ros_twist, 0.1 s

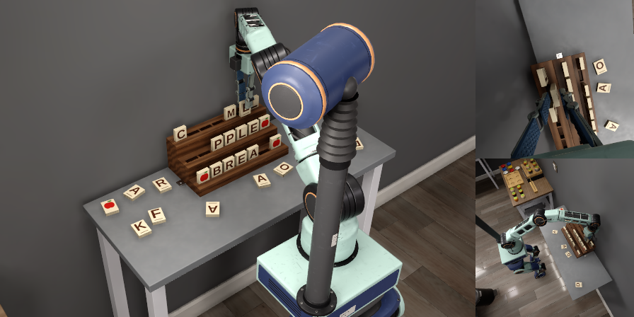R 645 -212 177, 0 0 -100, -100 -3 0, 26. Base. Camera -667 789 1245, 63 -47 -62, -59 -80 0

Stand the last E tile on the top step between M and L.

twist: {linear: {x: 0.000, y: 0.001, z: -0.004}, angular: {x: 0.00, y: 0.00, z: 0.00}}
gripper: {position: 0.000}
cmd_vel: {linear: {x: 0.000, y: 0.000}, angular: {z: 0.00}}
